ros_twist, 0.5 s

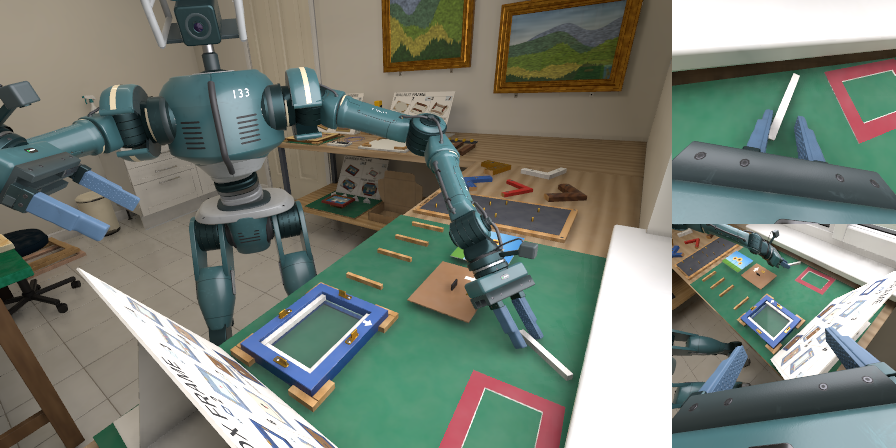R 548 -105 342, 3 74 -67, 100 2 7, 110. L 613 492 30, 68 17 -71, 25 -97 0, 32. Base. Camera 1020 106 496, -90 15 -42, 20 98 -9

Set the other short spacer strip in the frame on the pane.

right_twist: {linear: {x: 0.000, y: 0.000, z: 0.000}, angular: {x: 0.00, y: 0.00, z: 0.00}}
right_gripper: {position: 0.110}
left_twist: {linear: {x: 0.003, y: -0.013, z: 0.001}, angular: {x: 0.00, y: 0.00, z: 0.00}}
left_gripper: {position: 0.032}
cmd_vel: {linear: {x: 0.000, y: 0.000}, angular: {z: 0.000}}
